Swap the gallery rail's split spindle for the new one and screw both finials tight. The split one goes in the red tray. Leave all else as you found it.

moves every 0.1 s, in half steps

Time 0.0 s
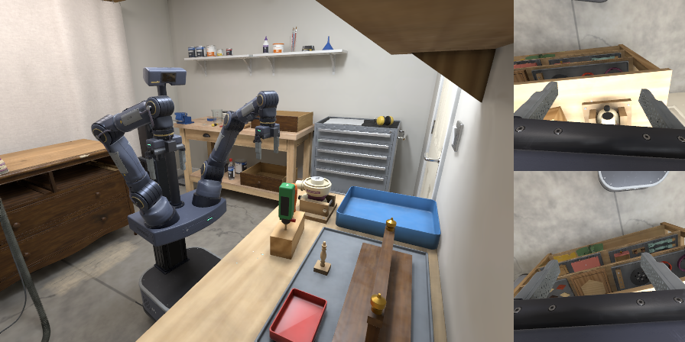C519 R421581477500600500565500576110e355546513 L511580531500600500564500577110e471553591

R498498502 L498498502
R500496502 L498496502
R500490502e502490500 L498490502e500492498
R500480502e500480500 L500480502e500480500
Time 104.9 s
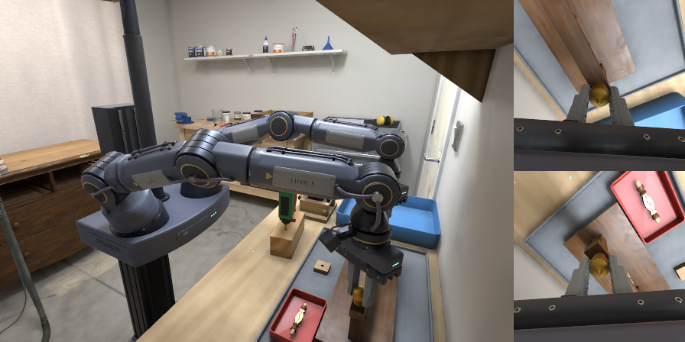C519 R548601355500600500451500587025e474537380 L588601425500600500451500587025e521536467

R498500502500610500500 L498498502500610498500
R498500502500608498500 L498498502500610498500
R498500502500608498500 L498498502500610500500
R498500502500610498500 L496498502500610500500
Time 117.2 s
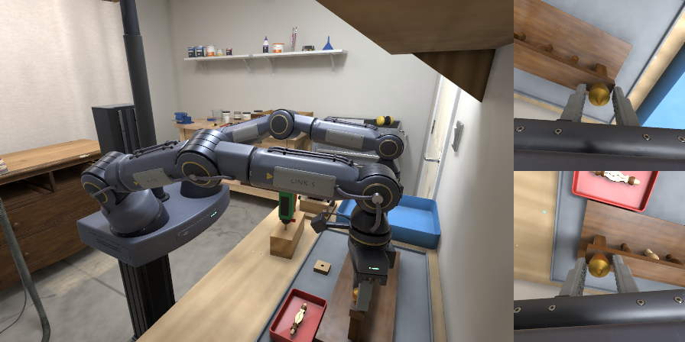C519 R548602355500600500508500600035e474537381 L588602425500600500508500600035e522536468

R496498502500392500500 L496498502500392500500
R496498500498392500500 L496498500500392500500
R498498502498390500500 L498498502500390500500
R498498502500392500500 L496500502500392500500
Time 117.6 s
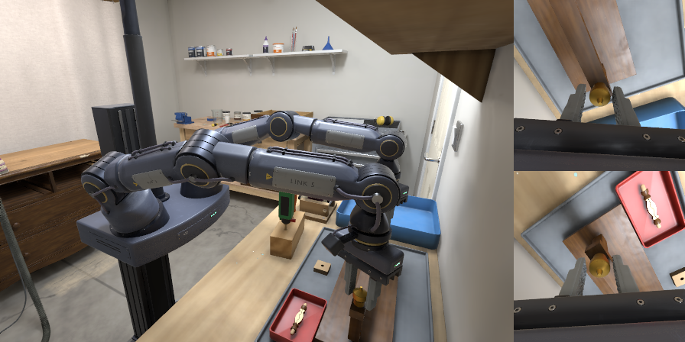C519 R548602355500600500437501577035e474537380 L588602425500600500437500577035e521537467

R496500502500392500500 L496498504500392500500
R496500502500392500500 L496498502498390500500
R496498502498392500500 L498498502498392500500
R496498502498392500500 L498498502500392500500
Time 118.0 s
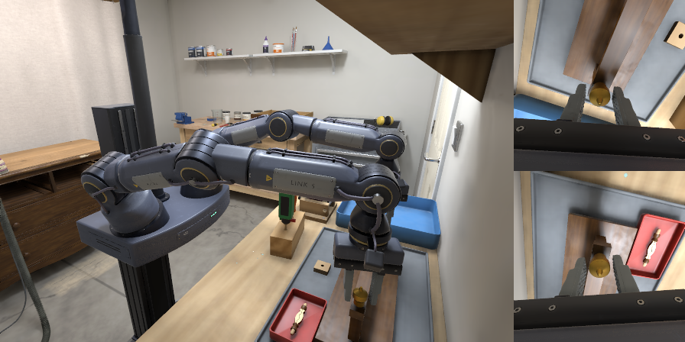C519 R548602355500600500401500511035e473538379 L588602425500600500401500511035e521536466

R496498502498390500500 L496498502500390500500
R496498502500392500500 L496498502500392500500
R496498502500414500500 L496498502500414500500
R496498500500454500500 L496500502500454500500
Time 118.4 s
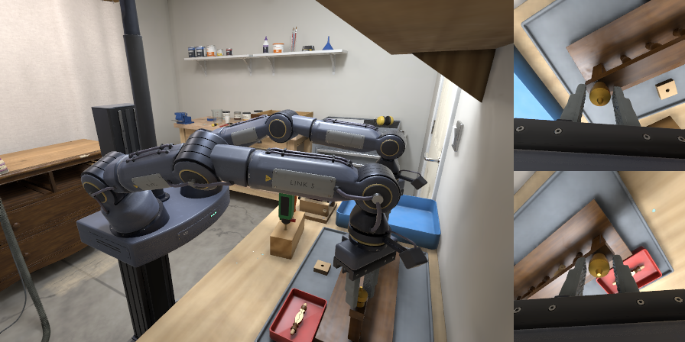C519 R548602355500600500415500448035e473537379 L588602425500600500415500447035e520536465

hold
hold
R498500502500500500483 L496498502500500500483
hold
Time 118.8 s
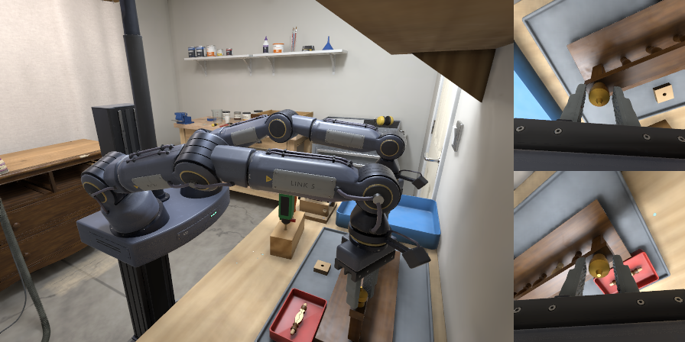C519 R548602355500600500416500446035e473538379 L588602425500600500416500446035e520536465

hold
R496498502
hold
hold
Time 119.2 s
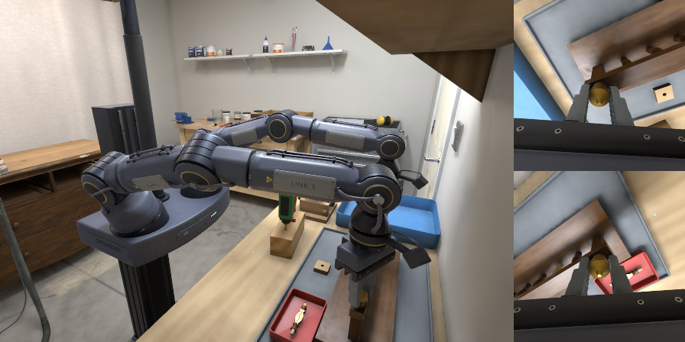C519 R548602355500600500416500446025e473538379 L588602425500600500416500446026e520536465

R496498502500524500500 L496498502500524498500
R496498502500564500491 L496498502500564498491
R496498504500596500500 L496498502500596500500
R496498504500606498500 L496498502500608500500
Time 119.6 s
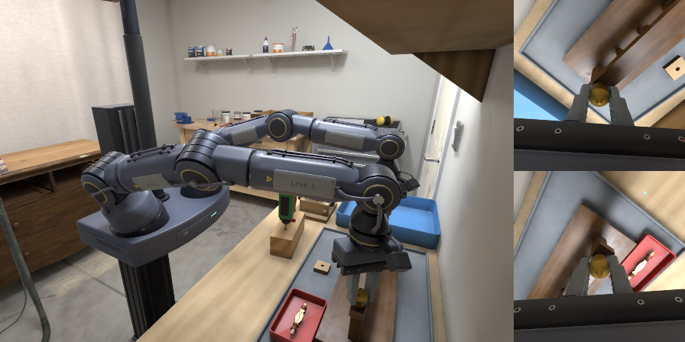C519 R548602355500600500402500482025e473538379 L588602425500600500402500481025e520536466

R496498504500608498500e502504498 L496498502500608500500
R498498504500608498500 L498498502500608500500
R498498502500610498500 L498498502500610500500
R498498502500608498500 L498498504500608498500
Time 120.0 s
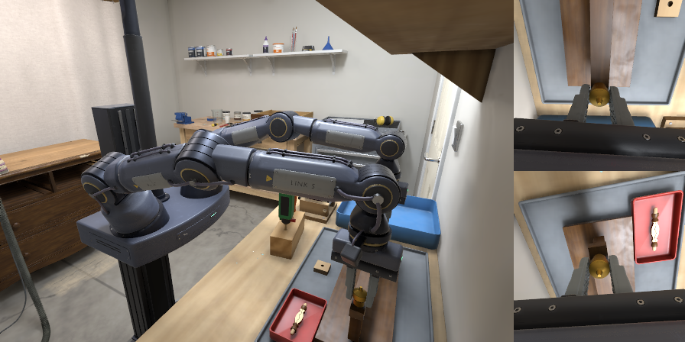C519 R548602355500600500422500563025e473538379 L588602425500600500422500563025e521537467

R498498502500610498500 L496498504500610498500
R498498502500608498500 L496498502500608500500
R498498502500608498500 L496498502500608500500
R498498502500608498500 L496498502500608500500
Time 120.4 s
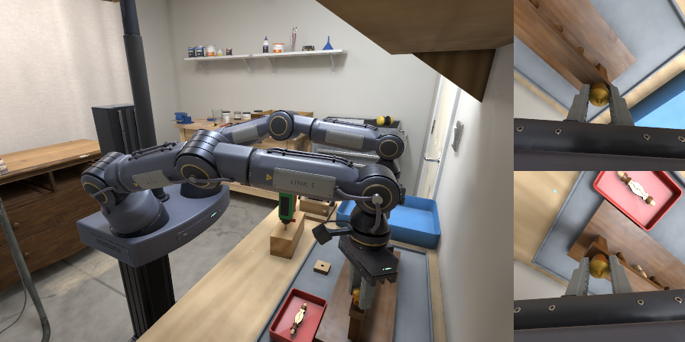C519 R548602355500600500489500599025e474537380 L588602425500600500489500599025e521536468

R498498502500608498500 L498500502500608500500
R498498502500608498500 L498500502500608500500
R498498500500608498500 L498500502500608500500
R498498500500608498500 L498500502500608498500
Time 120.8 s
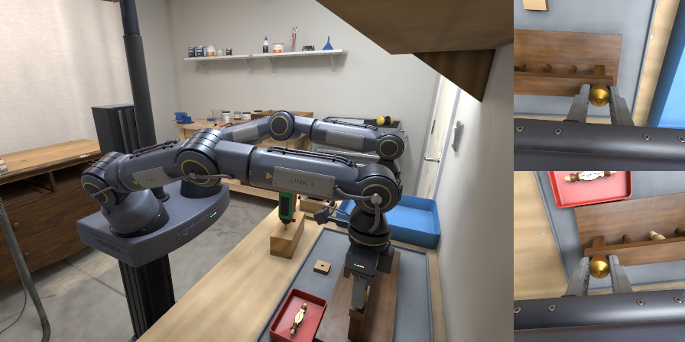C519 R548602355500600500561500579025e474537381 L588602425500600500561500579025e522537468

R498498500500610498500 L496500502500610498500
R498498500500608498500 L496500502500608500500
R498498500500610498500 L496500502500610500500
R498498500500608498500 L496500502500608498500
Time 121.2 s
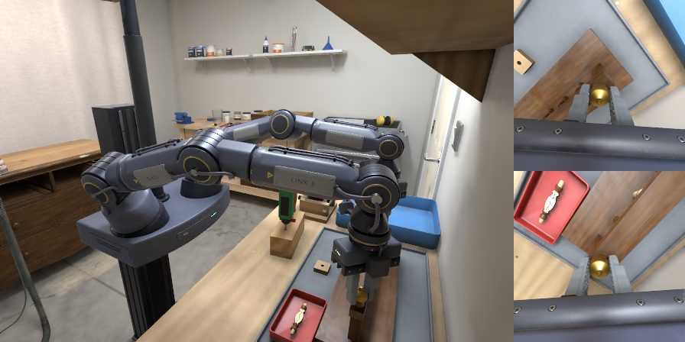C519 R548602355500600500599501515025e475536383 L588602425500600500599500515025e523537469

R498498500500608498500 L496500502500608498500
R498498500500610498500 L496500502500610498500
R498498500500610498500 L496500500500610498500
R496498500500610498500 L496500500500610498500
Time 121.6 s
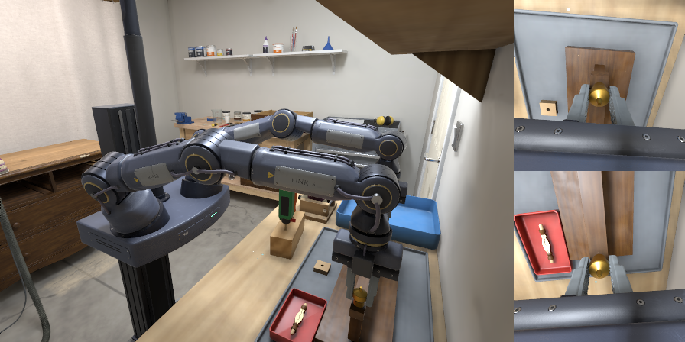C519 R548602355499600500581501441025e475537384 L588602425500600500581500442025e523537470

R496498500500610498500 L496500500500610498500
R496498500500608498500 L496500502500608498500
R496498500498610498500 L496500502500610500500
R496498500498610500500 L496500502500610500500
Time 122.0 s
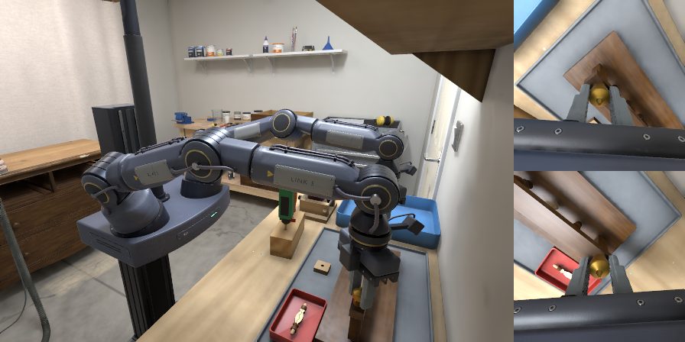C519 R548602355500600500527500404025e475536385 L588602425500600500527500404025e524537471

R496498500500586500500 L496500502500586500500
R496498500500544500500 L496500502500544500500
hold
hold
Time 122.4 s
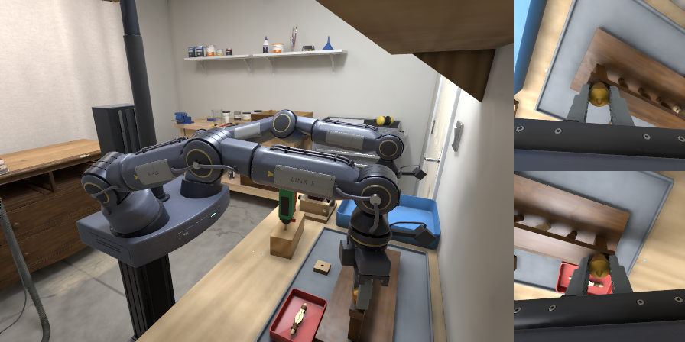C519 R548602355500600500488500401025e476536385 L588602425500600500488500401025e524538471

hold
R496498502500500500510 L496500502500500500510
hold
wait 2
L496498502
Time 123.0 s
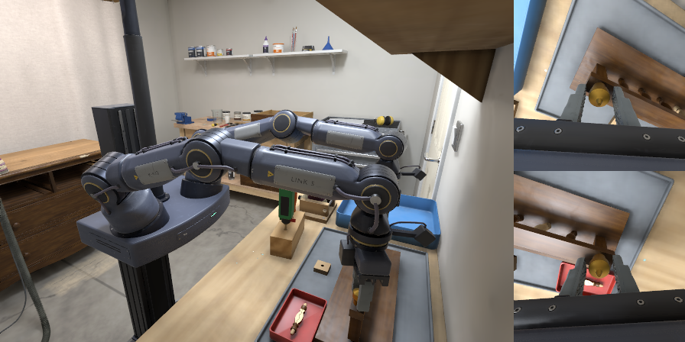C519 R548602355500600500488500401035e476536385 L588602425500600500488500401035e524538471

hold
R496500502498476500500 L496496502500476500500
R496500502498432500500 L496498502500432500500
R496498502500398500500e496508488 L496498502500398500500
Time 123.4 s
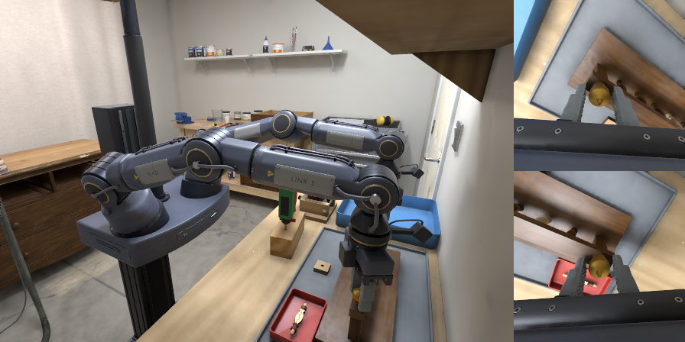C519 R549602355500600499509499400035e476536385 L588602425500600500509500400035e524538471

R496498500500386500500 L496498502500386500500
R496498500500384500500 L496498502500384500500
R496498502500384500500 L496500502500384500500
R496498502500386500500 L496498502500386500500
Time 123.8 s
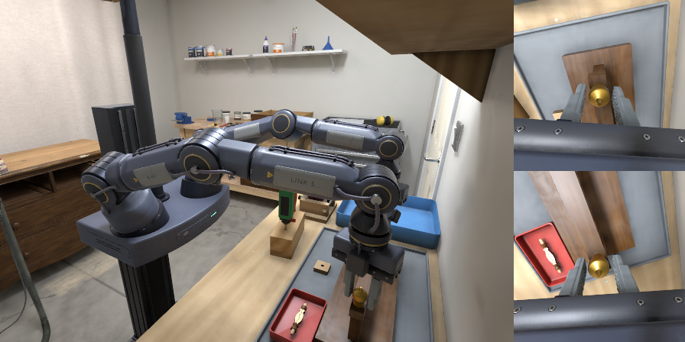C519 R549602355500600500578500437035e475536383 L588602425500600500578500438035e523537470

R496498502500382500500 L496498502500382500500
R496498502498382500500 L496498502500382500500
R496498502498386500500 L496498502500384500500
R496498502500384500500 L496498502500384500500
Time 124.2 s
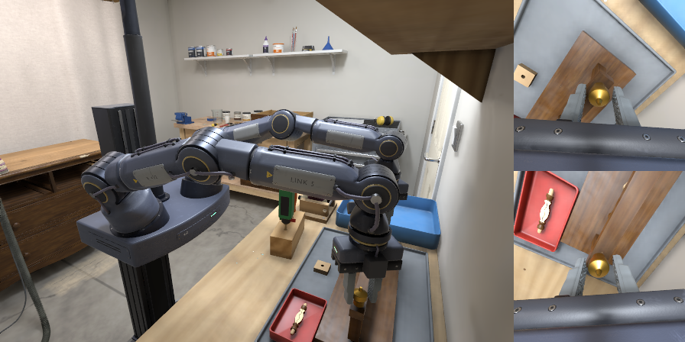C519 R548602355500600499600500506035e474536382 L588602425500600500600500506035e523537469

R496498502500384502500 L496498502500384500500
R496498502500384500500 L496500502500384500500
R496498502498382500500 L496500502500384500500
R496498500498384500500 L496498502500384500500
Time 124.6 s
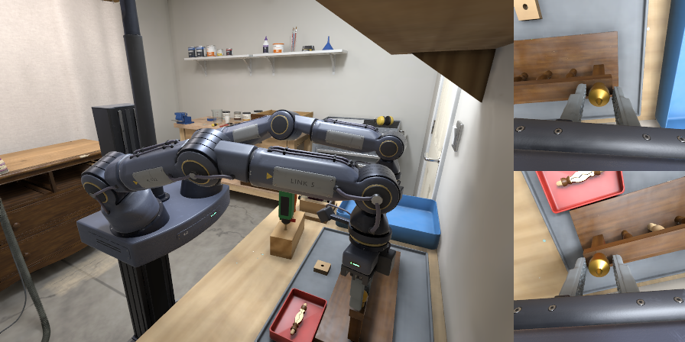C519 R548602355500600500564500577035e474536381 L588602425500600500563500577035e522537468

R496498502500384500500 L496498502500384500500
R496500502500384500500 L496498502498384500500
R496498502498384500500 L496498502498384500500
R496498502498382500500 L496498502500382500500
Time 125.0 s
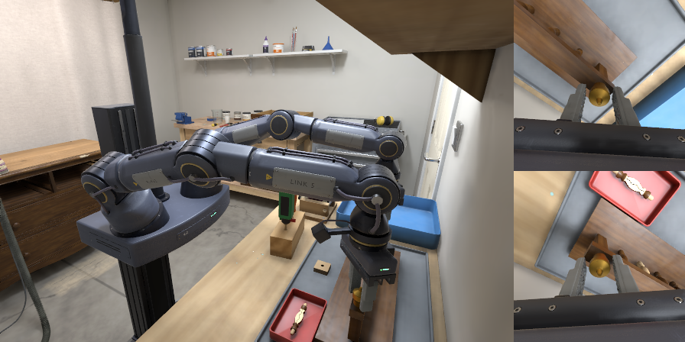C519 R548602355500600500477500597035e473537380 L588602425500600499476501597035e521536468

R496498502500384500500 L496498502500384500500
R496500500500384500500 L496498502500384500500
R498498502498384500500 L496498502500384500500
R498498502498384500500 L498500502500384500500
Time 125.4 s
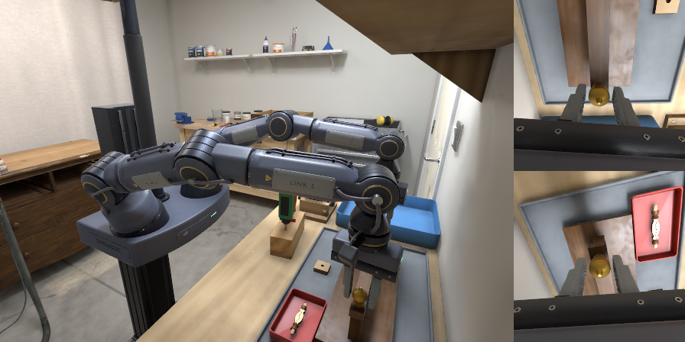C519 R548602355500600500413500550035e473537379 L588602425500600500413500549035e521536466

R498498502498382500500 L496500502498382500500
R496498502500382500500 L496498502500382500500
R496498502500382500500 L496496502500382500500
R496498502498408500500 L498498502500408500500
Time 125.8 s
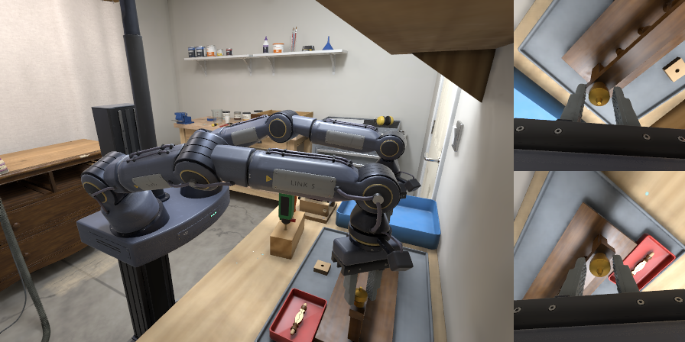C519 R548602355500600500405500469035e473538379 L588602425500600500405500469035e520537465

R496500502498454500500 L498500502500454500500
R496498502500486500500 L496500502500486500500
hold
R496498502500500500481 L496498502500500498481
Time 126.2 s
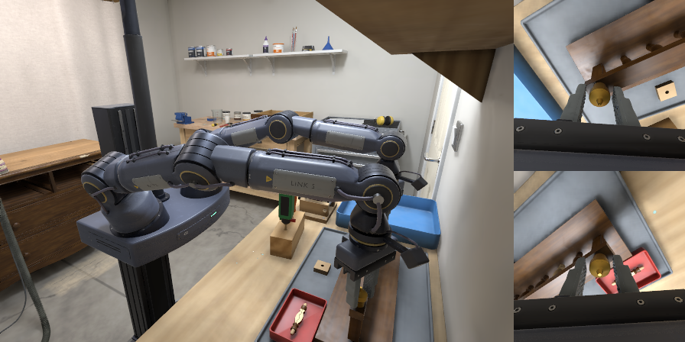C519 R548602355500600500414500450035e473538379 L588602425500600500414500449035e520537465

hold
hold
hold
hold
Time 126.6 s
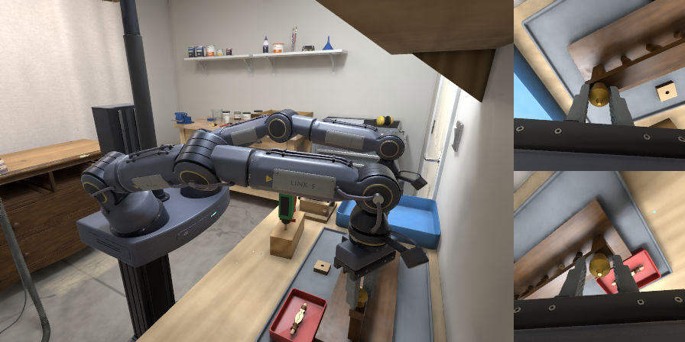C519 R548602355500600500414500450035e473538379 L588602425501600500414500450025e520536465

hold
hold
hold
hold
hold
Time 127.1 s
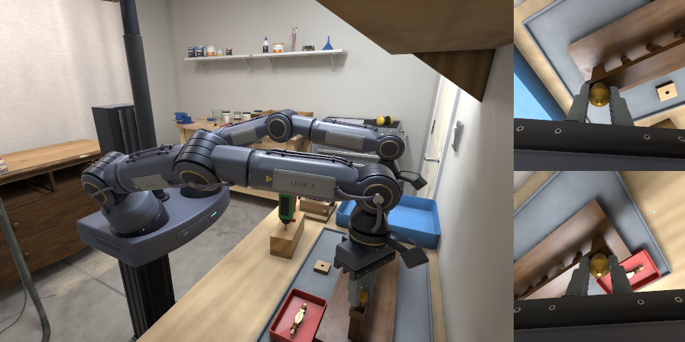C519 R548602355500600500414500450025e473538379 L588602425500600500414500450025e520536465

R496498502500524500500 L496498502500524500500
R496498502500566500500 L496498502500566500500
R498498502500600500500 L496498502500598500500
R498498502500612498500 L496498502500612500500
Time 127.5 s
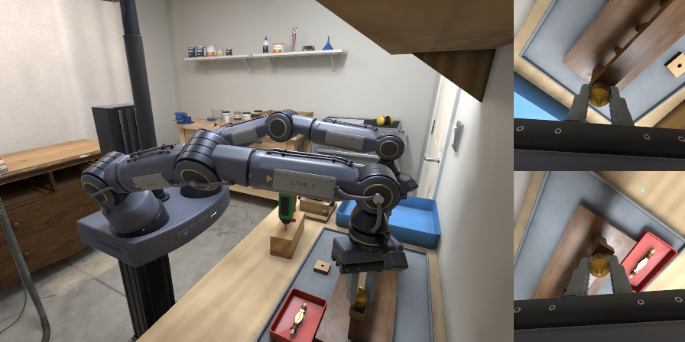C519 R548602355500600500400500497025e473538379 L588602425500600500400500496025e520536466

R498498502500612498500 L496498502500612500500
R498498502500610498500 L496498502500612500500
R498498502500612498500 L496498502500612500500
R498498502500612498500e502508498 L496498502500612500500
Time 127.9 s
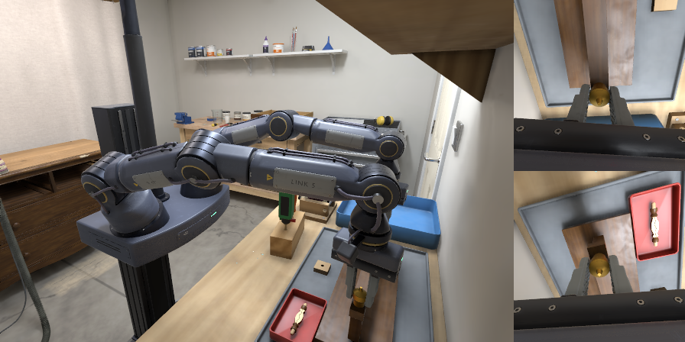C519 R548602355500600500421500561025e474537380 L588602425500600500421500561025e521536467

R498498502500610498500 L496498502500610500500
R498498502500610498500 L496498502500610500500
R498500502500612498500 L496498502500612500500
R498500502500614498500 L498498502500614498500
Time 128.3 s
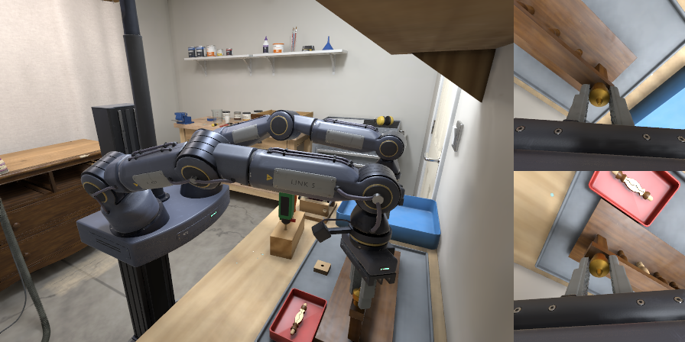C519 R548602355500600500498500600025e474537380 L588602425500600500498500600025e522536468

R498500502500612498500 L498498502500612498500
R498500502500610498500 L498498502500610500500
R498500502500614498500 L498498502500614500500
R498500500500612498500 L496498502500610498500
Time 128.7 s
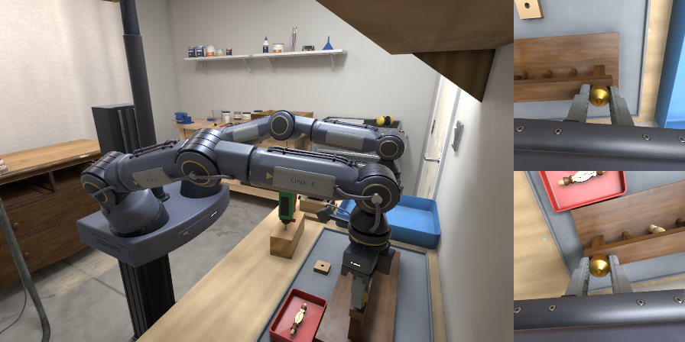C519 R548602355500600499570500572025e474537381 L588602425500600500569500572025e522537468

R498500500502612498500 L496498502500612498500
R498500500502610498500 L496498502500610498500
R498500500500602498500 L496498502502604498500
R498500500500586498500 L496498502502588498500
